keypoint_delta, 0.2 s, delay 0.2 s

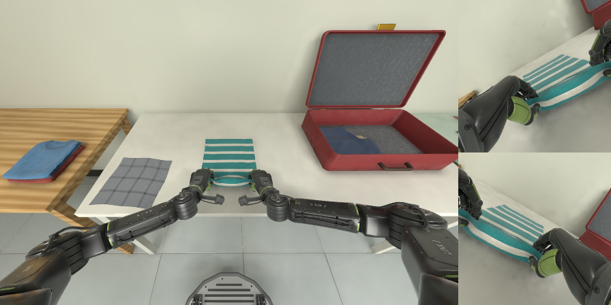R 94 599 397, -20 89 41, 0 -41 91, 8, tips 17 42 120, 21 64 125, 4 64 124, -13 63 122, -28 63 110. L -78 597 400, 21 89 40, -1 41 -91, 8, tips 16 -42 120, 20 -64 124, 4 -66 124, -13 -66 122, -27 -67 110. Base. Head 0 46. Camera 625, 0 72 70, 100 0 0

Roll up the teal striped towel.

R500499508500498502500505489t502523489i500481494m501489496r500495499l500497500 L500499508500498503500505488t502479490i500518495m501509498r500506500l500505500 B500500500 E500500
